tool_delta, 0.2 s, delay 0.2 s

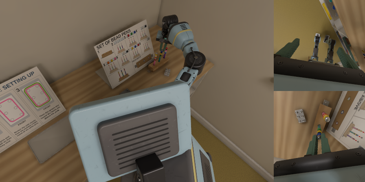R 237 801 871, -1 100 0, -97 -1 25, 11. L -127 697 -63, 0 100 0, 5 0 100, 110. Base. Camera 1741, 7 83 55, 100 -8 0

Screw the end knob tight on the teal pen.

R500500499499500603497 L500500500
